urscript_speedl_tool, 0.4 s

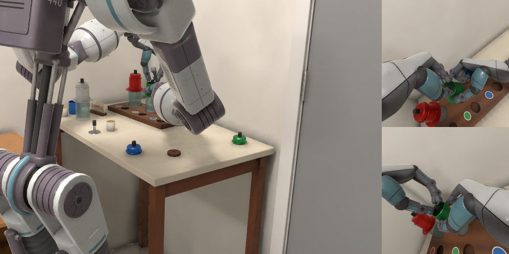R -134 467 1981, -61 25 75, 78 0 63, 30, tips 22 22 153, 22 90 155, 9 56 79. L -140 413 1986, -1 100 -1, -87 -1 -49, 16, tips 21 -40 153, 34 -76 154, 9 -76 155. Base. Camera 581, 1 30 95, 100 -4 0

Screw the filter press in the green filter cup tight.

speedl(in_tool([0.000, 0.000, 0.000, 0.00, 0.00, 0.00]), a=5) # right
rq_move(223) # right
set_thumb([0.000, 0.000, 0.000]) # right
set_index([0.000, 0.000, 0.000]) # right
set_middle([0.000, 0.000, 0.000]) # right
speedl(in_tool([0.002, 0.001, -0.001, 0.01, 0.00, -1.93]), a=5) # left
rq_move(224) # left
set_thumb([0.000, -0.003, 0.000]) # left
set_index([0.000, 0.000, 0.000]) # left
set_middle([0.000, 0.000, 0.000]) # left
set_base([0.000, 0.000, 0.000])
